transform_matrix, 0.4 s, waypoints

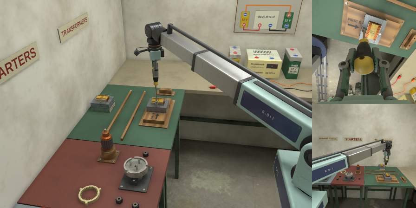R 679 -647 274, 0 0 -100, 32 -95 0, 33. Base. Camera 388 666 890, 19 -84 -51, -98 -20 -3
matrix: 0.947 0.320 0.000 0.679 0.320 -0.947 0.000 -0.647 0.000 0.000 -1.000 0.274; gripper: 0.033
base: 0.000 0.000 0.000

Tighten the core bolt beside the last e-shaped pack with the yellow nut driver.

matrix: 0.054 0.999 -0.001 0.679 0.999 -0.054 0.001 -0.647 0.001 -0.001 -1.000 0.275; gripper: 0.000
